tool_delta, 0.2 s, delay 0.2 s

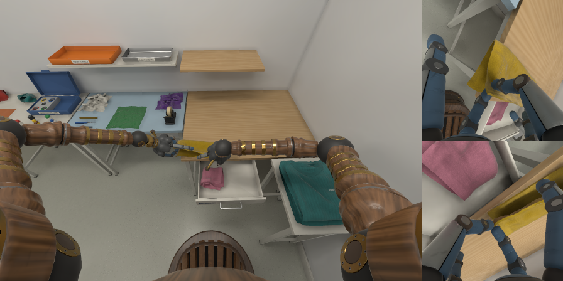R 35 830 526, -7 89 44, -15 -45 88, 0, tips 0 -10 174, 115 0 177, 2 9 173, -116 0 177. L -221 830 575, 48 80 36, 9 -45 89, 0, tips 0 10 174, 124 0 174, 0 -8 173, -116 0 177. Base. Head 0 52. Camera 1660, 0 79 61, 100 0 0

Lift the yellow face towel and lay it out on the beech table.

R502487510497501500500t500518487i501500500m498474479r500500500 L504488507498500501500t500482488i506500496m500526479r500500500 B500500500 E500500
